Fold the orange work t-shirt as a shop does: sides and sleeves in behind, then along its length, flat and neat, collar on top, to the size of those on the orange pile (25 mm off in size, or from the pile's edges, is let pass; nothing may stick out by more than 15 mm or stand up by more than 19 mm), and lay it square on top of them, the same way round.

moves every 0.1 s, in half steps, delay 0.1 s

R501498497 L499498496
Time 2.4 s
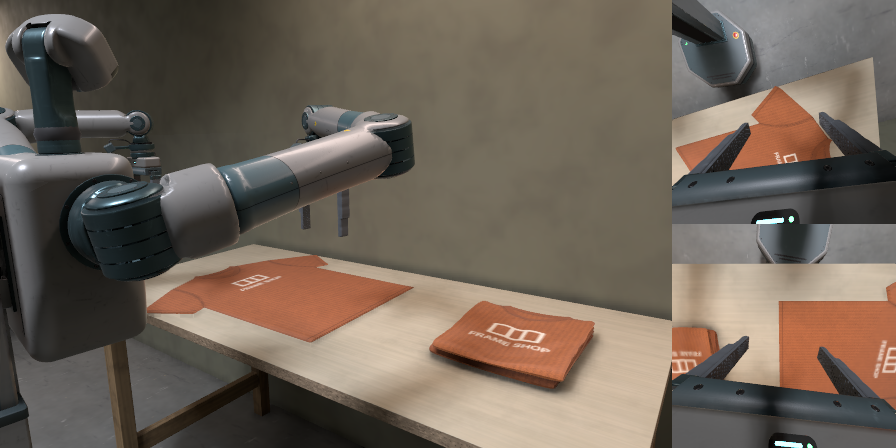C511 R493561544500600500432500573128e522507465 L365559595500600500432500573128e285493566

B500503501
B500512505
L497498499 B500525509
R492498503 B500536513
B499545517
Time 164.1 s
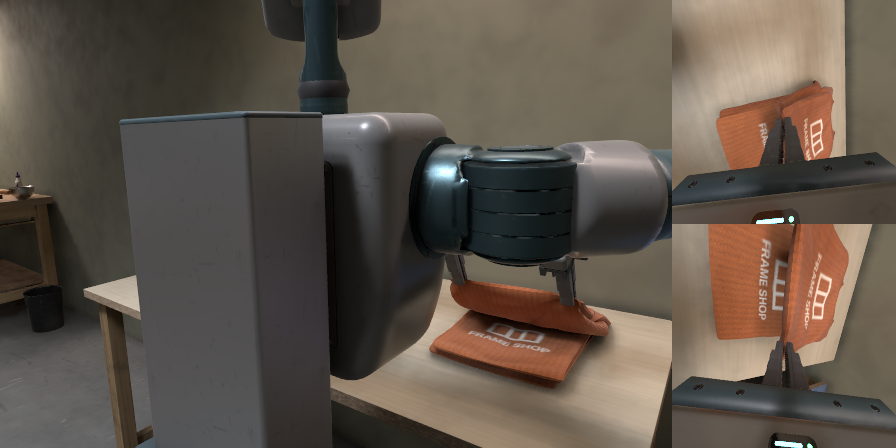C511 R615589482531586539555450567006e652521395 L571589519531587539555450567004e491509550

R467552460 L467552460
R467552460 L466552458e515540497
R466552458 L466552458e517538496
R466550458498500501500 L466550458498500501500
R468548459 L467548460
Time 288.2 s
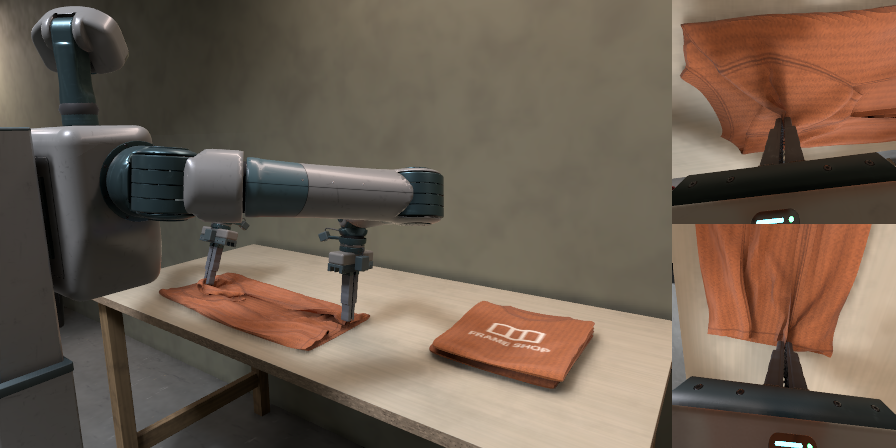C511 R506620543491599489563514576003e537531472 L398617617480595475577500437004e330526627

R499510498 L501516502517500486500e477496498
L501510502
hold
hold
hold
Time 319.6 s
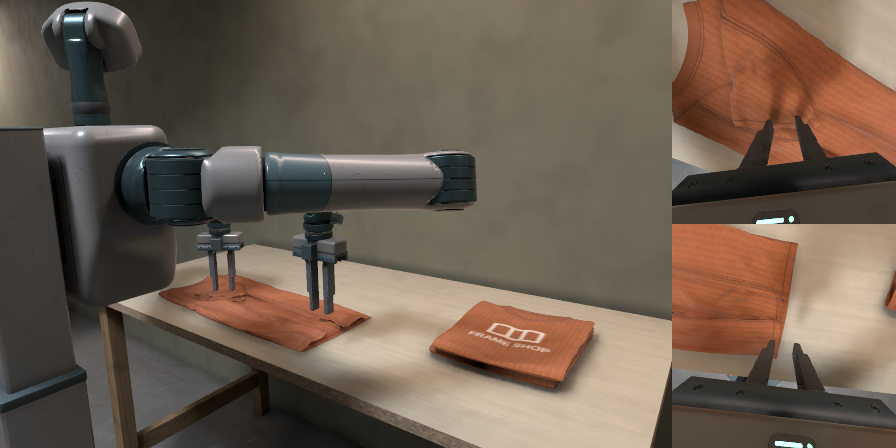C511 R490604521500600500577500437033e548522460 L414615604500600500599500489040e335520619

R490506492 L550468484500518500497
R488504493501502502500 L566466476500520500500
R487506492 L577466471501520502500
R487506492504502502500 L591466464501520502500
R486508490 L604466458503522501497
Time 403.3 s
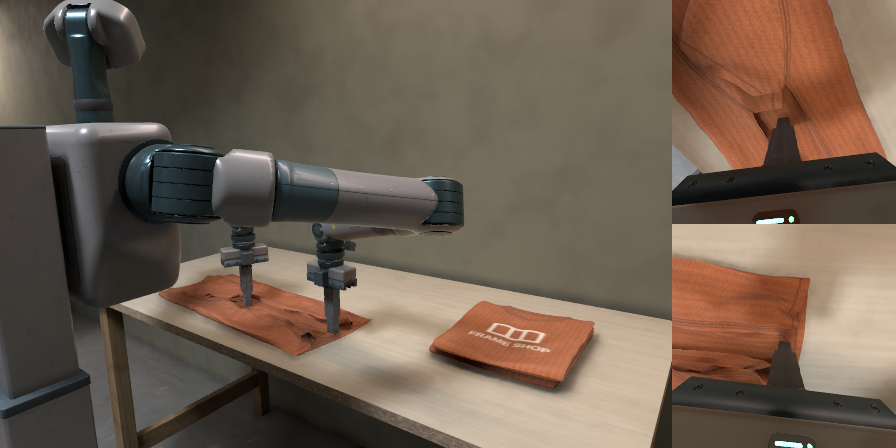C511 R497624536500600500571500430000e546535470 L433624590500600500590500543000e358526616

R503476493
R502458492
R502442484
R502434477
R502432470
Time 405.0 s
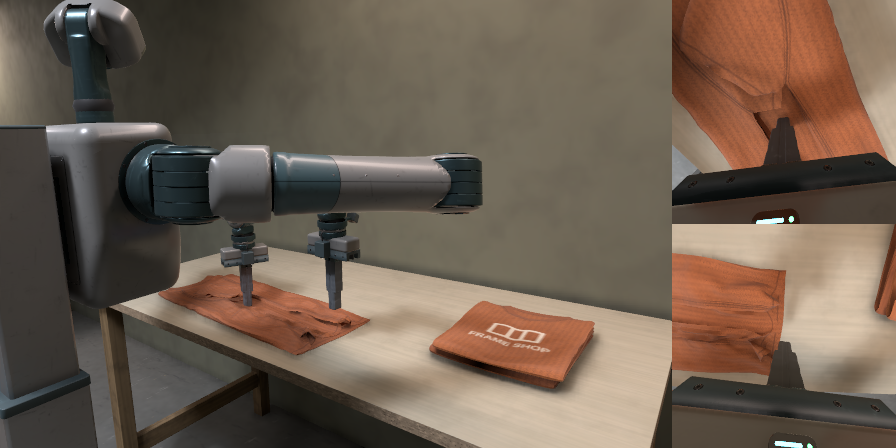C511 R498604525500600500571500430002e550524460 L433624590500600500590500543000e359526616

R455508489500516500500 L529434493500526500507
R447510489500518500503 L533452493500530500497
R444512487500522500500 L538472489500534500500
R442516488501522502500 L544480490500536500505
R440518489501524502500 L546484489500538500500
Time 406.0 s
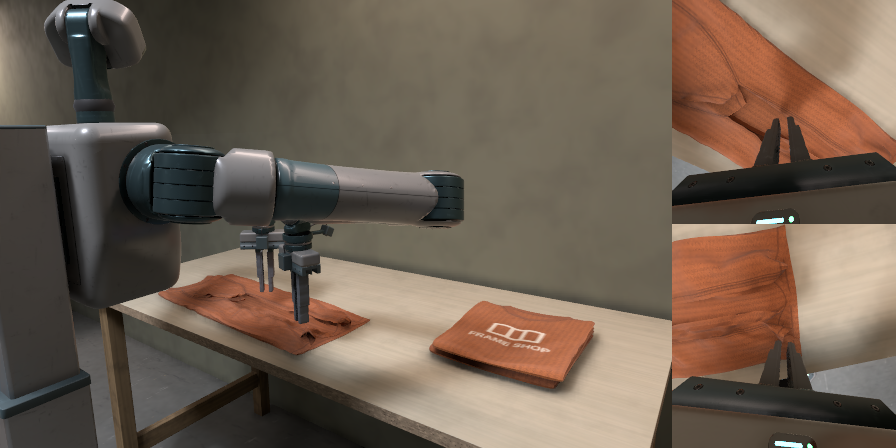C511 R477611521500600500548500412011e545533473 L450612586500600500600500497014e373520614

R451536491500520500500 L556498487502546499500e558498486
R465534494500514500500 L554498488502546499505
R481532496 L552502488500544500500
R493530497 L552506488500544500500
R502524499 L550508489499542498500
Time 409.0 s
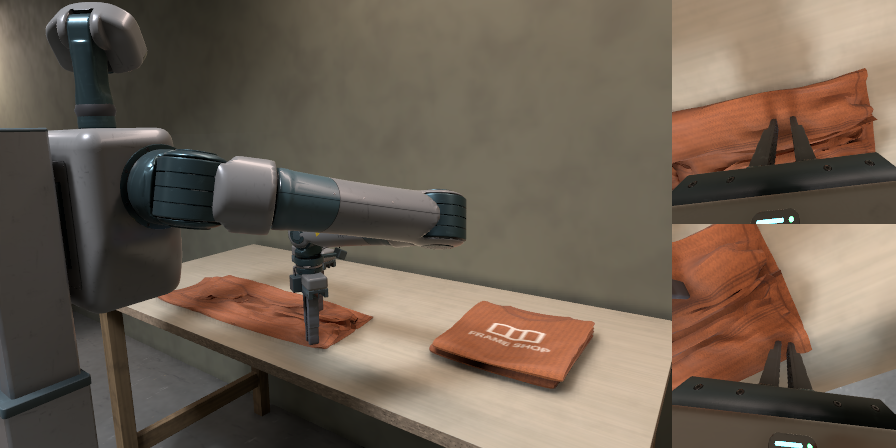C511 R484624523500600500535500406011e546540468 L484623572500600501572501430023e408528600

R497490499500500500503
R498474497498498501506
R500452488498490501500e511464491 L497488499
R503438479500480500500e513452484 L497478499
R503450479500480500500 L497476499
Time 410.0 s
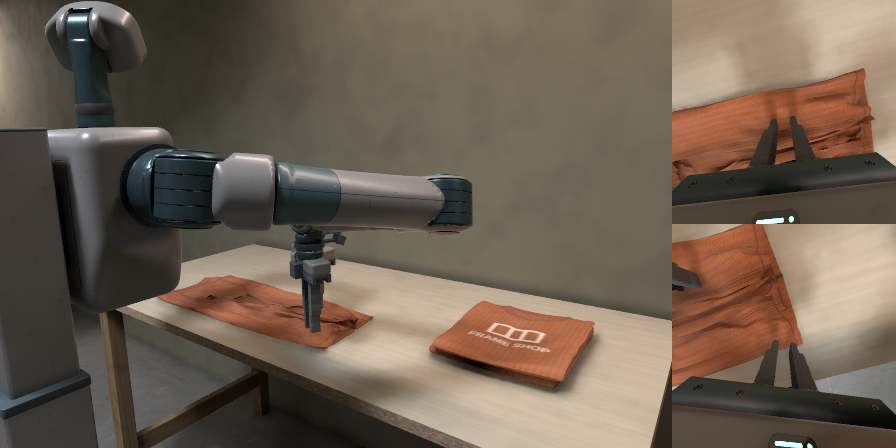C511 R485615520500600500545500411020e548533466 L484621572500600500572500430023e408527601

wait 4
R496498501
hold
hold
hold
R491498508500490500500 L512482492
R485500517500478500503 L527468487500498500500
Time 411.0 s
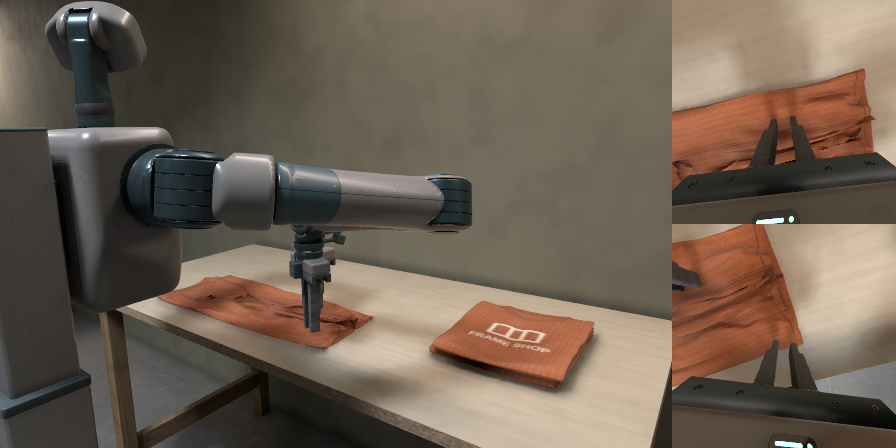C511 R484615521500600500545500411020e548533467 L484620572500600500572500430023e408527600

R480500528500468500500 L545466481500496500500
R478502529500466500500 L554476477500494500500
R477504531500466500500 L558490472500494500500e553500461
R478508529502468499500 L558498472500492500500
R479510526502472499500 L553504475
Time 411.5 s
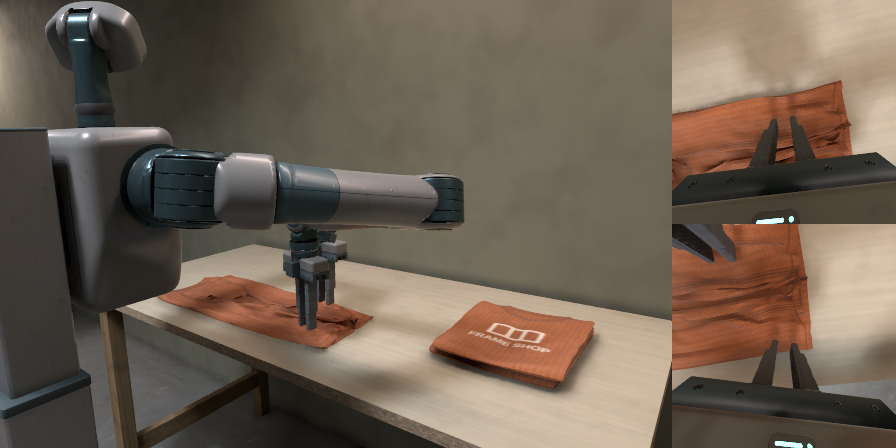C511 R481615526500600500564500423023e545533474 L494616567500600500574500433023e418525594

R481514522500476500500 L543510479502494499500
R484518520500482500500 L527522487
R488522518500486500500 L513534494
R490524514502490499500 L503538498499500498500
R492524510 L499532498
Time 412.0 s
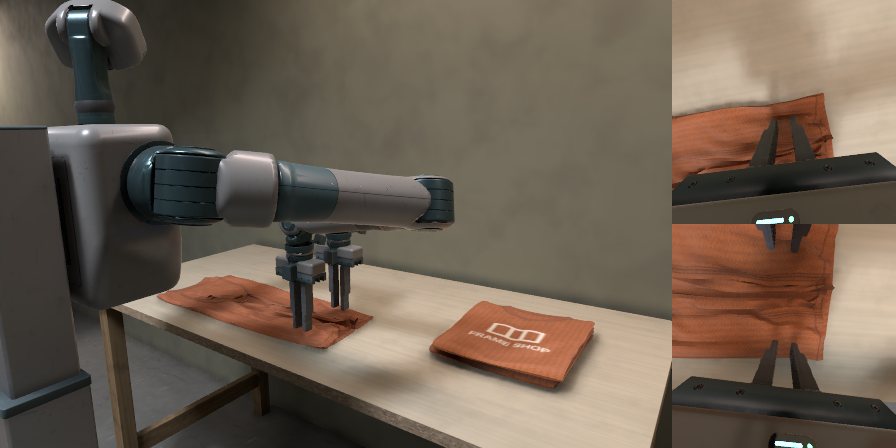C511 R478619531500600500575500433023e542536479 L501620564499600501576501435023e424530589

R493524504 L497520499
R497522502500498500500 L497512499
R497516499
L497504499
R495504496
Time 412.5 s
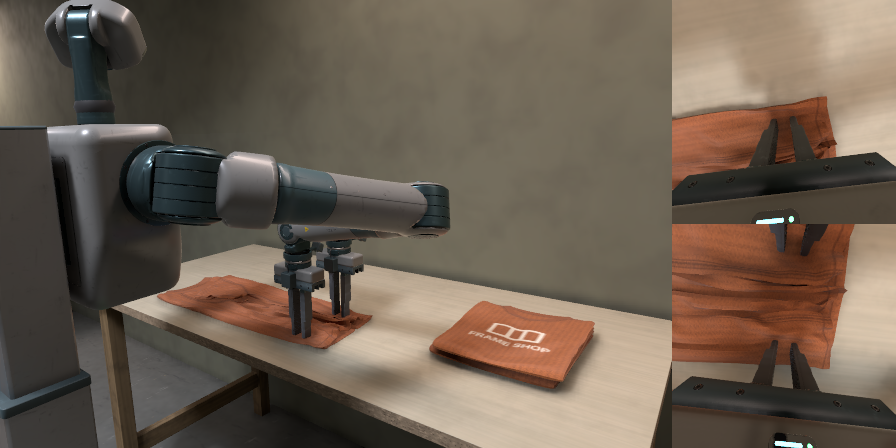C511 R477624532500600500576500435023e541538480 L502624564500600500576500435023e424532588

R490504492
R488504489
R484502487
R486502485
R486502485
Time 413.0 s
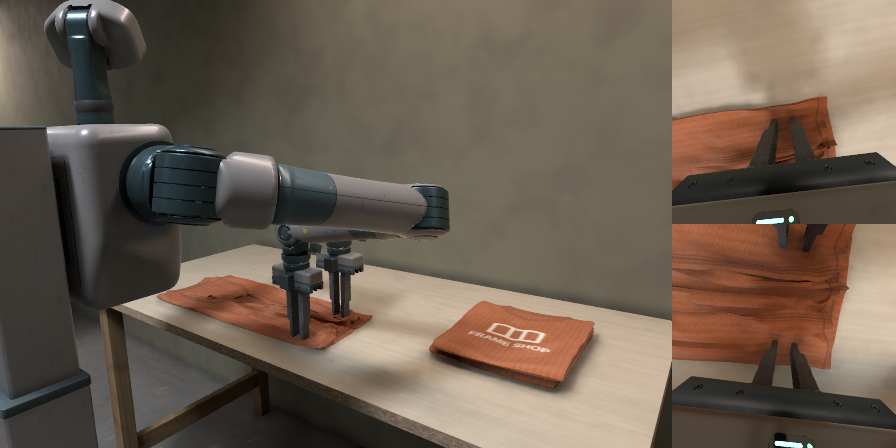C511 R475624531500600501576500435023e541539480 L502624564500600500576500435023e424532588

R486502485e501500504
R486502485 Le502500499
R486502485
R487502487
R486502485
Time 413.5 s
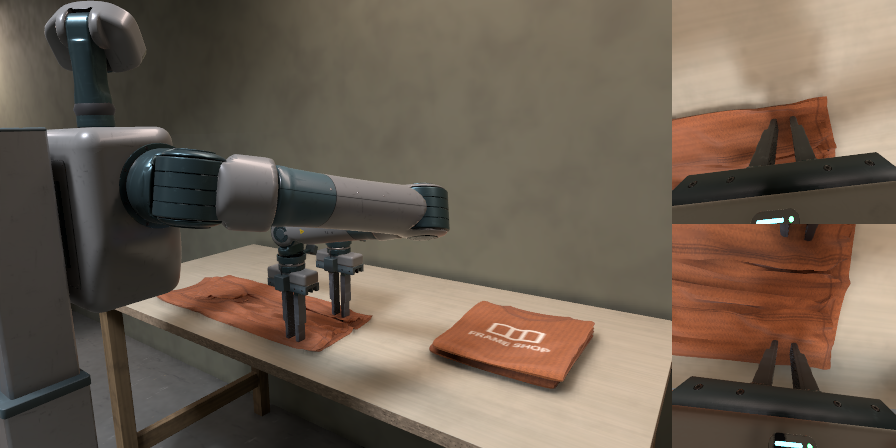C511 R473624528500600501576500435023e541539481 L502624564500600500576500435023e424531588

R486502485
R488494489
R493482493
R496464498
R497452499
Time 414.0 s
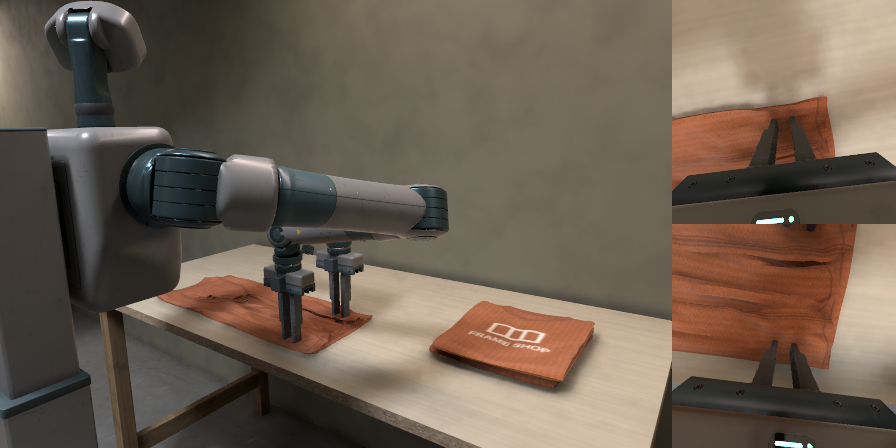C511 R471623526500600500576500435023e541538481 L502624564500600500576500435023e424531588

R497458499
hold
hold
hold
hold
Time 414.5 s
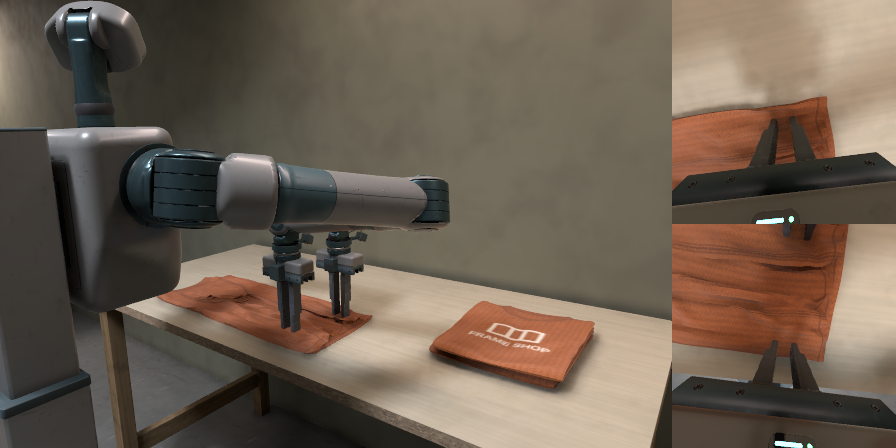C511 R471617526500600500576500435023e541535481 L502624564500600500576500435023e424531588

R502498499500500500503 L497494499500500500503
R503496498500500500506 L499484498500498500506
R508494495 L501472497503498501500
R511492491501498502503 L502466496503498501504
R514494489 L505466492503498501500
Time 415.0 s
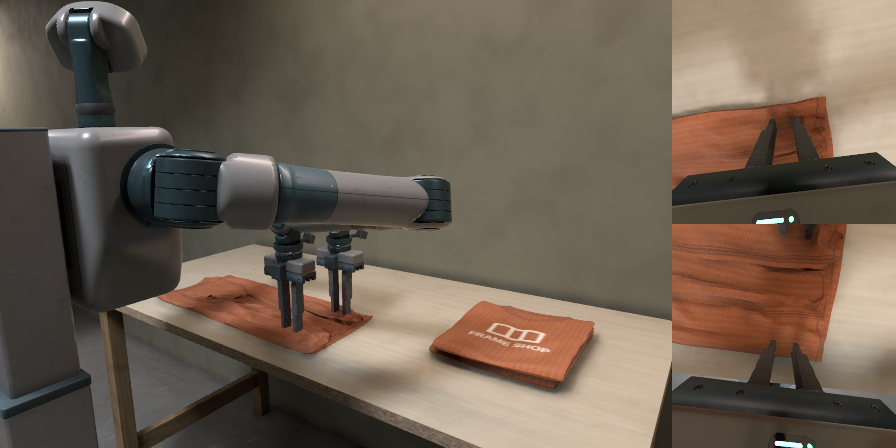C511 R473616525500600500576500435032e542535479 L502620564500600501576501436032e424529588

R517496486504498502506 L508472490501498502505
R524498482504496502500 L517482482502496503500
R532500476505496504506e526494438 L526490474503496505506
R542500473504496507500e529490424 L535494463506496506500
R545502471507496507500e528492415 L540496459507496507500
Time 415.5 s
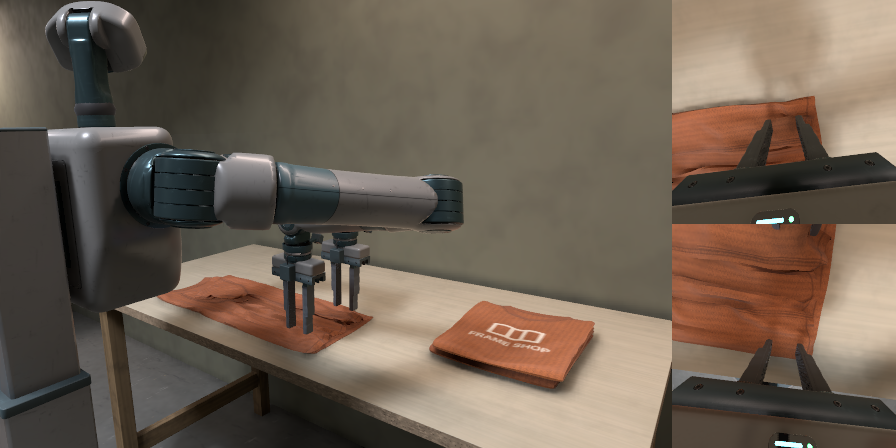C511 R479616522497600503578504437044e547534469 L506617560497600503578504438043e430527583

R542504473506496506500 L539496460507496507500
R532506476505496504500 L531500468
R523514485502498503500 L522510479504498502500
R513522491502498503503 L513520487503500501503
R508528495501500502500 L506526494
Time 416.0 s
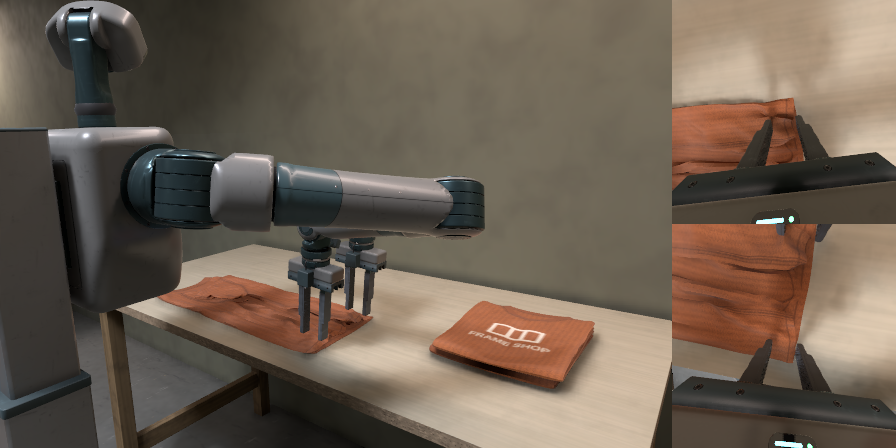C511 R486618517493600506579509439044e550533457 L513618554493600506579509439043e438528574

R502528496 L502526496
R499524498 L499522498500500500500
R497518499 L499520498
R497514499 L497516499
R497512499 L497512499
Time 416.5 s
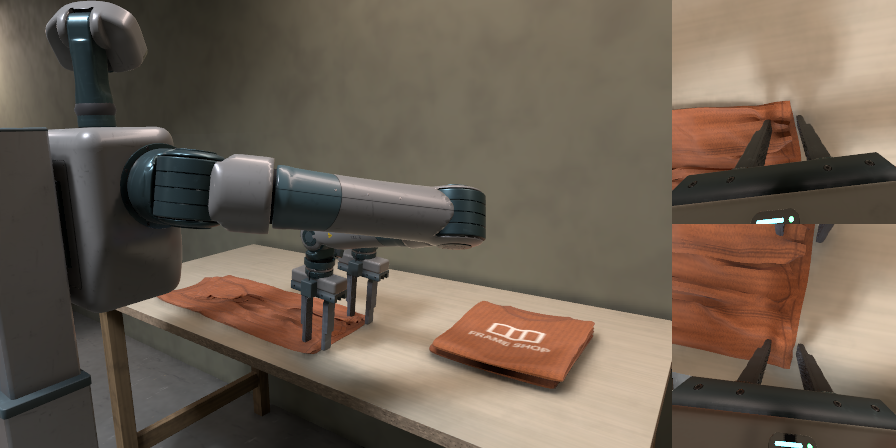C511 R487623517492600506579510439047e550537455 L514624553492600506579510439046e440533571

hold
hold
hold
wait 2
R497502502500500500495 L497504502500500500495
R495502503500500500491 L495504503500500500492
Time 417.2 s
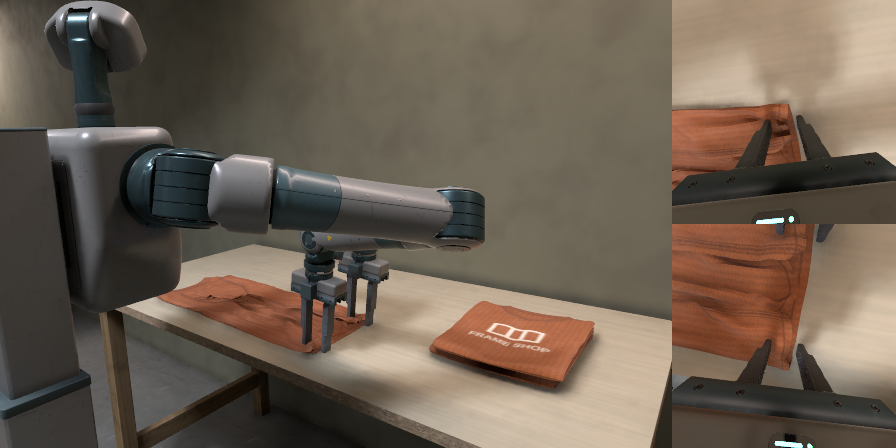C511 R487624517493600506579509439044e550538455 L514624553493600506579509439045e440533570

R493502504 L492504505e500498500
R493500504500500500496 L491502504500500500496
R492500505 L489502505
R491500504500500500496 L492502505500500500496
R491500504 L492502505
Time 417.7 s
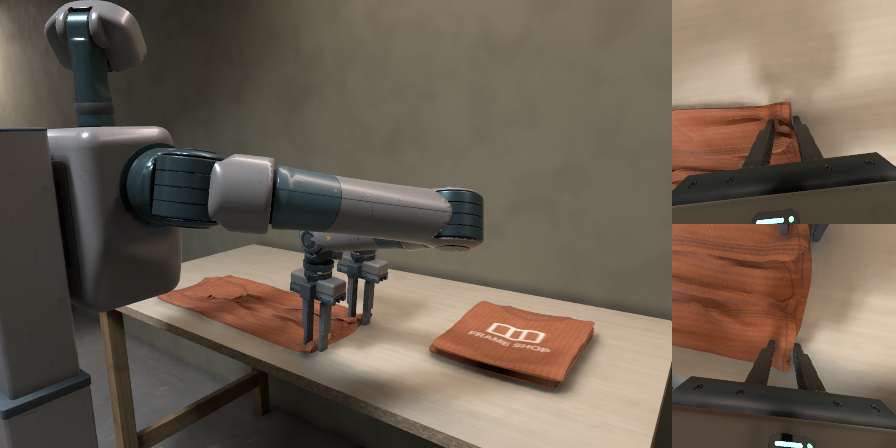C511 R486624518493600506579510439030e550538456 L513624554492600506579510439030e439532571

R492500503500500500496 L493502504502500499496
R492500503 L492502505
R492500503500500500496 L492504505500500500496
R493500504
R493502504500500500496 L491504504500500500496
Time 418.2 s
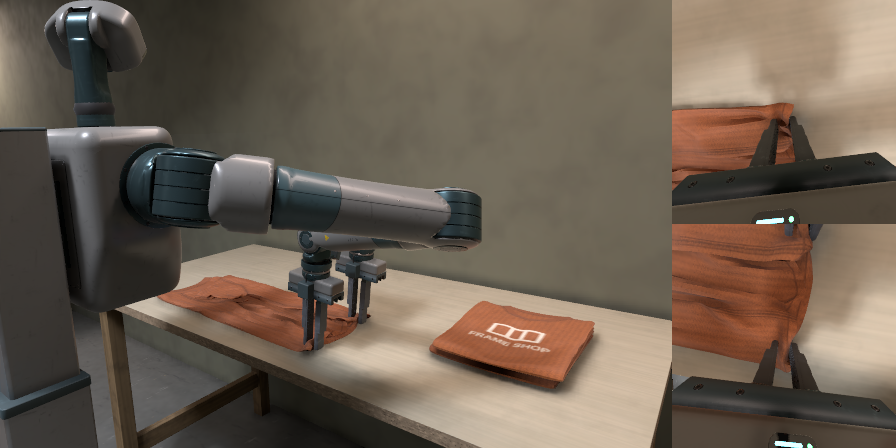C511 R485624518492600506579510439022e549539457 L512624554492599506579510439022e439532572

R493502504 L491502504
R492502503500500500496 L491504504501500497496
R492502503 L492504505
R492502503500500500493 L492504505500500500493
R491502504500500500493 L490504507500500500493
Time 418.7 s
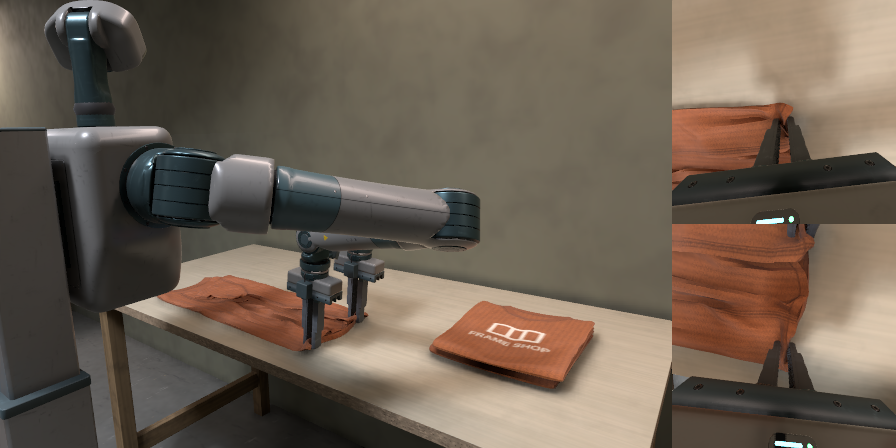C511 R484624519492599507579510439007e549539458 L511624555493600507579510439007e437532574

R489502505 L489504505
L489504505
R492502503
hold
hold
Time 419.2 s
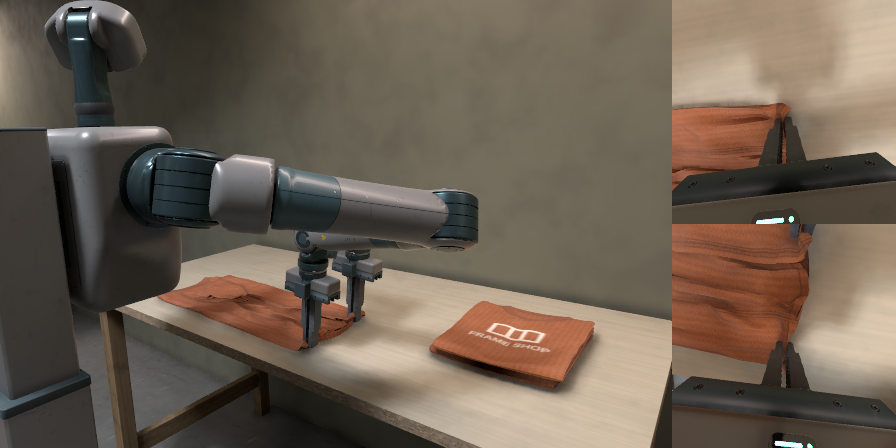C511 R483624520493599507579510439007e549539459 L510624556493600507579510439007e437532575

hold
R492496503497500499500 L492498505
R487490506 L487492509
R482482512e494486530 L483484514499500498500
R479474516499500498500 L479476516499500498495
R476468518 L478468517
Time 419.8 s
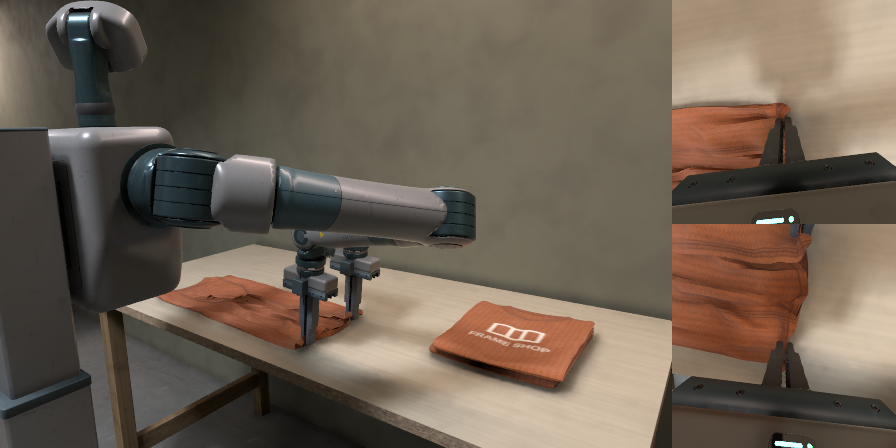C511 R481622522493600506579509439006e548537464 L508622558493600506579509439003e434530578

R472464519499500498500 L473462517499500498500
R469460522499500498500 L471458521
R467456526498500497500 L466456525497500499500
R462452530 L464452528496500498500e461464540
R457446533 L461446532e460462541
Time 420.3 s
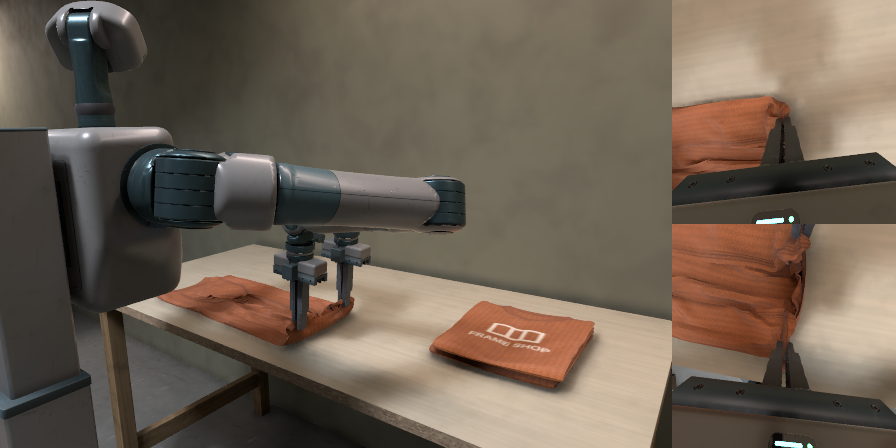C511 R475614527494600505579507439006e545533474 L502614563494600505579508439003e428524586

R452440536499500498500 L456438536
R449434538 L450434537499500498500
R447426544498500497500 L446426542497500499500
R442424547498502497500e460448578 L443422544497500499500
R439422549e454442580 L440422547497502499500
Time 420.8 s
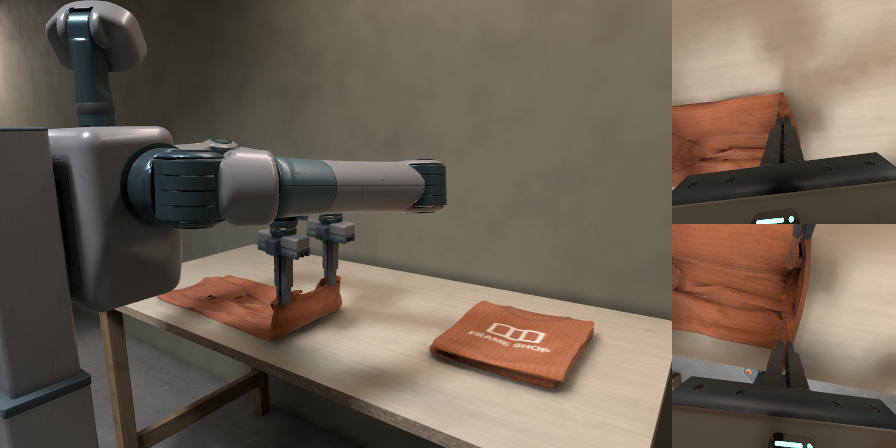C511 R465600535496600504579505439006e539525489 L492600571496600504579506439003e416514595

R436420549497502499500 L440420547
R438422548497502499500 L440422547499502498500
R440422547 L442422547e429456534
R441426545499502498500 L444426546497502499500e433458529
R441430545499502498500 L443428544497502499500e434460526
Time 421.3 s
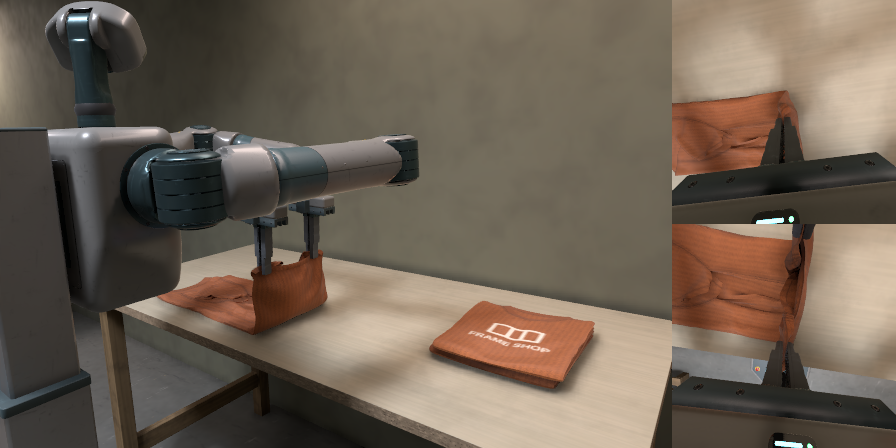C511 R452583546497600502578504438006e528513504 L480584581498600503578504438003e401504604

R445432543 L445430543
R446434542499500498500 L446432542499500498500
R448436541499500498500 L450436540
R450438540 L453438538499500498500
R453442538 L455442537
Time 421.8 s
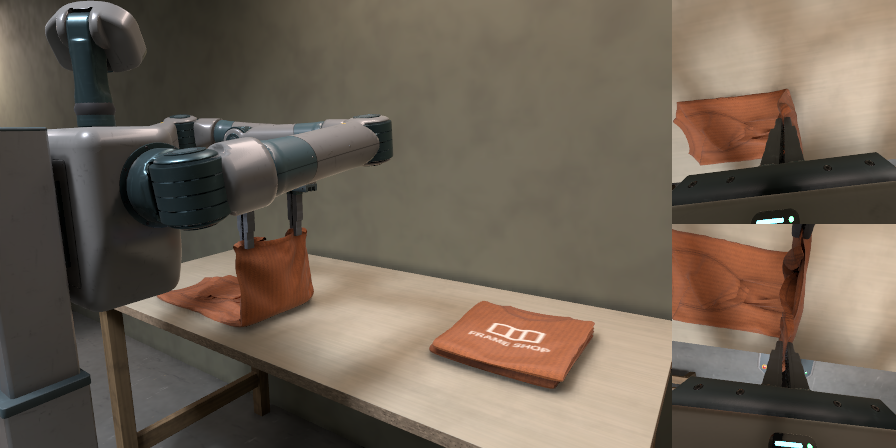C511 R441570555498600501578502437006e516503514 L469570591499600502578502437003e387497608

R455446537501502497500 L457444533497502499500
R459450532 L459448532e455478508
R462452530 L462452530e460478505
R464456526500500500500 L464458526
R468462524 L469462522500500500500
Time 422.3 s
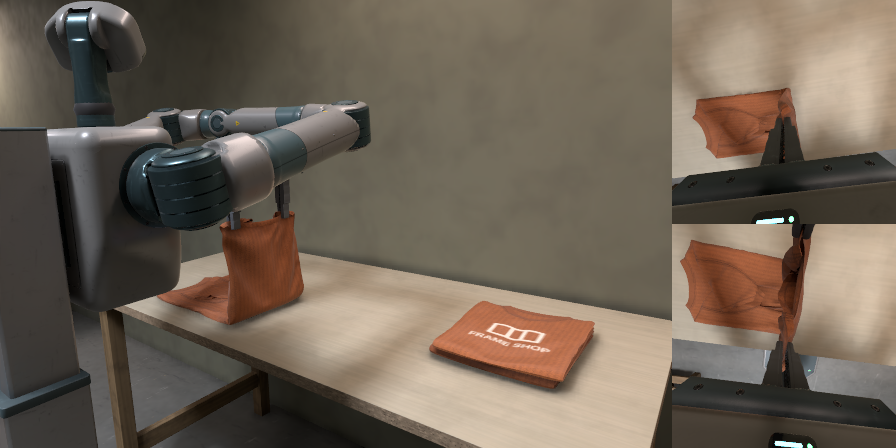C511 R432559563500600501577501437006e505496520 L460559598499600501577501436003e377493610

R473466520 L474466519
R478472517 L479472516
R486480511 L485480510
hold
R499496498
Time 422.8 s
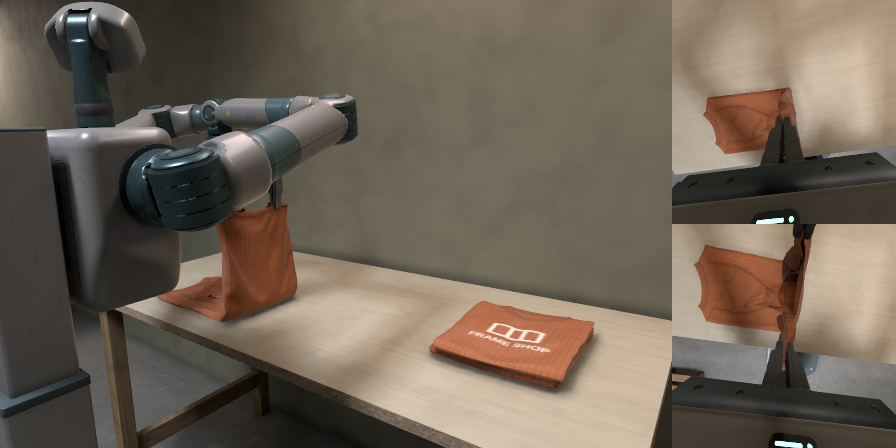C511 R427554567500600500577501437006e500493523 L456554602500600500577501436003e372491610

hold
hold
hold
hold
R501498494 L501498494
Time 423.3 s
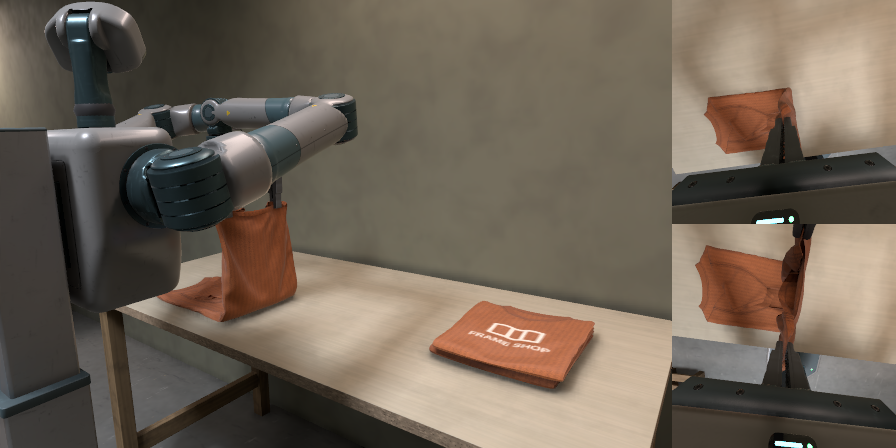C511 R427554567500600501577501437006e500493523 L456554602499600500577501436003e372491610

R501498494499500498500
hold
R502498496
hold
hold
hold
